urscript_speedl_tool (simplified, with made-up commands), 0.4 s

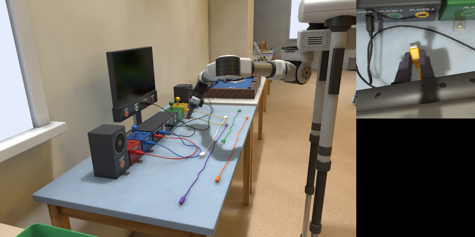R 33 432 1453, -42 90 6, 14 0 99, 16. Base. Camera 500, -2 29 96, 100 6 0

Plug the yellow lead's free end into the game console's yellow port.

speedl(in_tool([0.032, 0.017, 0.062, -0.19, 0.01, 0.39]), a=5)
rq_move(255)
set_base([0.000, 0.000, 0.000])
